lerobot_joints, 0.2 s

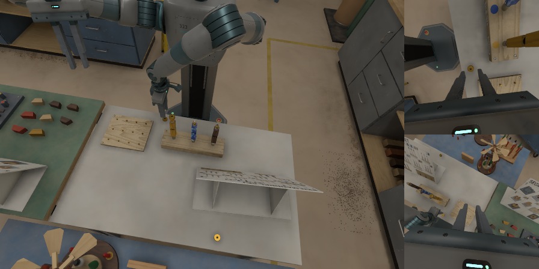R joints 125 57 -79 109 -71 101 38, 533 -303 1289, 37 13 -92, 34 -94 0, 25. L joints 123 -13 -124 116 -70 41 20, 377 -112 902, 0 1 -100, 100 0 0, 39. Torso joints 683. Base. Camera 998 110 1756, -52 -2 -85, -15 99 7
{"right_j1.pos": 124.6, "right_j2.pos": 56.6, "right_j3.pos": -79.3, "right_j4.pos": 109.5, "right_j5.pos": -71.5, "right_j6.pos": 101.1, "right_j7.pos": 38.2, "right_grip.pos": 19, "left_j1.pos": 123.2, "left_j2.pos": -13.1, "left_j3.pos": -124.4, "left_j4.pos": 116.4, "left_j5.pos": -70.2, "left_j6.pos": 41.5, "left_j7.pos": 19.8, "left_grip.pos": 30, "t1.pos": 682.9, "forward.pos": 0.0, "left.pos": 0.0, "turn_left.pos": 0.0}

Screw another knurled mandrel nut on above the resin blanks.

{"right_j1.pos": 124.6, "right_j2.pos": 56.6, "right_j3.pos": -79.3, "right_j4.pos": 109.6, "right_j5.pos": -71.4, "right_j6.pos": 101.1, "right_j7.pos": 38.2, "right_grip.pos": 19, "left_j1.pos": 119.1, "left_j2.pos": -13.5, "left_j3.pos": -124.4, "left_j4.pos": 116.4, "left_j5.pos": -76.7, "left_j6.pos": 42.5, "left_j7.pos": 25.0, "left_grip.pos": 30, "t1.pos": 683.3, "forward.pos": 0.2, "left.pos": 0.0, "turn_left.pos": 0.0}
